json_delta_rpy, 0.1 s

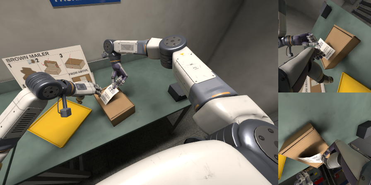R 555 -86 144, -61 61 -51, -4 -66 -75, 0, tips 14 43 122, 17 50 125, 6 45 63, -10 43 56, -22 42 51. L 525 55 154, 35 12 -93, -16 98 7, 80, tips 15 1 124, 21 -94 126, 4 -94 125, -12 -95 122, -28 -96 106. Base. Head -26 49. Camera 120 -34 579, 59 -28 -76, -44 -90 0

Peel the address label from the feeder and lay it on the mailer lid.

{"right": {"position": {"x": 0.0, "y": -0.2, "z": -3.5}, "rotation": {"roll": -3.5, "pitch": -0.4, "yaw": -0.2}, "grip": 0.01}, "left": {"position": {"x": 0.4, "y": -2.4, "z": -4.1}}}
